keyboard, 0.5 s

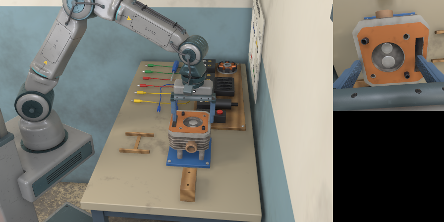R 62 649 995, 0 100 0, -99 0 13, 103. Base. Camera 1619, -2 53 85, 100 3 0

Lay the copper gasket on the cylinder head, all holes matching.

> a3 r27 w1 l1 x3
